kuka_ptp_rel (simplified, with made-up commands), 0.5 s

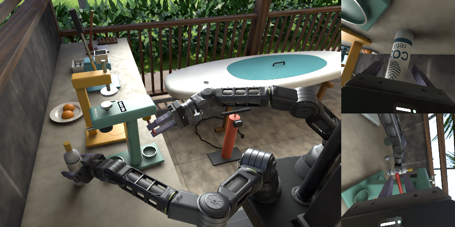R joints -78 62 -25 61 85 38 6, 274 558 241, -12 93 -35, -4 35 94, 31. L joints -49 -63 -79 85 -85 23 7, 303 883 105, 65 64 -42, -70 71 0, 91. Torso joints 535. Camera -384 674 856, 75 -22 -62, -28 -96 0

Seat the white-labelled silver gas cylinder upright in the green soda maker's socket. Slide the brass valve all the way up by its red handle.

R: PTP_REL {A1 0.15, A2 1.19, A3 0.03, A4 -1.71, A5 -0.34, A6 -0.08, A7 0.82}
L: PTP_REL {A1 -1.58, A2 -0.27, A3 -0.64, A4 -1.60, A5 0.16, A6 0.10, A7 -0.71}
L: GRIP(74.0)
